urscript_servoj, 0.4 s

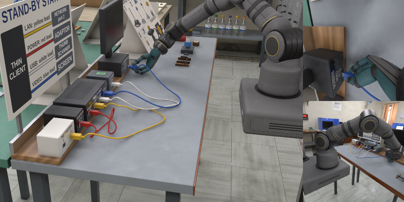R joints 58 56 33 83 30 40 71, 588 -169 43, 72 68 -11, -2 -14 -99, 6, tips 12 30 104, 18 49 105, 3 47 106. Torso joints 516. Base. Camera 301 1201 552, 14 -89 -43, -99 -16 2
servoj([1.0200, 0.9844, 0.5825, 1.4442, 0.5196, 0.7009, 1.2451])
rq_move(235)
set_thumb([0.012, 0.030, 0.104])
set_index([0.018, 0.049, 0.105])
set_middle([0.003, 0.047, 0.106])
set_torso([0.516])
set_base([0.000, 0.000, 0.0000])

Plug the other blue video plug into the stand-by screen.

servoj([1.0075, 0.9960, 0.5771, 1.4226, 0.5156, 0.7055, 1.2506])
rq_move(255)
set_thumb([0.013, 0.041, 0.100])
set_index([0.018, 0.044, 0.103])
set_middle([0.004, 0.041, 0.103])
